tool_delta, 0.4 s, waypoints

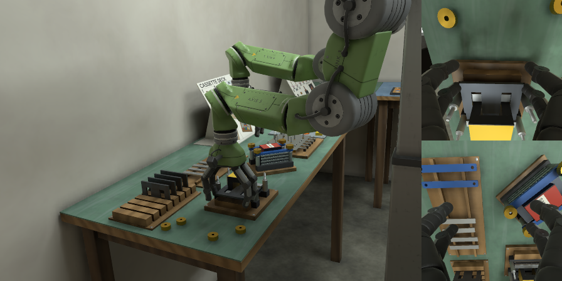R 87 335 1241, 0 100 0, 86 0 -50, 106, tips 18 -61 146, 18 61 146, -18 60 147, -18 -61 147. L 20 414 884, 1 100 0, -87 1 50, 90, tips 18 53 147, 18 -53 147, -18 -54 146, -18 54 147. Base. Camera 464, -2 28 96, 100 7 0

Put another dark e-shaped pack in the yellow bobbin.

R500500500500500500501t500500500i500500500m500500500r500500500 L495501500500500500516t500508500i500492500m500501502r500499502 B500500500
